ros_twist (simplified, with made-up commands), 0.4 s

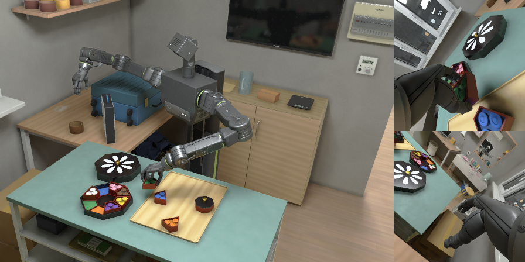R 452 -400 301, 1 0 -100, 91 42 0, 70, tips 13 -2 105, 20 80 105, 5 81 106, -8 34 55, -18 33 50. L 525 255 94, 24 -6 -97, -48 86 -17, 50, tips 13 -7 104, 20 -70 105, 5 -70 105, -8 -35 47, -18 -34 43. Base. Camera 1449 1347 1143, -65 -59 -48, -69 72 6

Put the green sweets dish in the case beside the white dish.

right_twist: {linear: {x: 0.000, y: -0.001, z: 0.000}, angular: {x: 0.00, y: 0.00, z: 0.00}}
right_gripper: {position: 0.070}
right_thumb: {thumb_x: 0.000, thumb_y: 0.000, thumb_z: 0.000}
right_index: {index_x: 0.000, index_y: 0.000, index_z: 0.000}
right_middle: {middle_x: 0.000, middle_y: 0.000, middle_z: 0.000}
right_ring: {ring_x: 0.000, ring_y: 0.000, ring_z: 0.000}
right_little: {little_x: 0.000, little_y: 0.000, little_z: 0.000}
left_twist: {linear: {x: 0.214, y: -0.119, z: 0.000}, angular: {x: 0.01, y: -0.01, z: 0.65}}
left_gripper: {position: 0.035}
left_thumb: {thumb_x: 0.000, thumb_y: 0.000, thumb_z: 0.000}
left_index: {index_x: 0.000, index_y: 0.000, index_z: 0.000}
left_middle: {middle_x: 0.000, middle_y: 0.000, middle_z: 0.000}
left_ring: {ring_x: 0.000, ring_y: 0.000, ring_z: 0.000}
left_little: {little_x: 0.000, little_y: 0.000, little_z: 0.000}
cmd_vel: {linear: {x: 0.000, y: 0.000}, angular: {z: 0.000}}
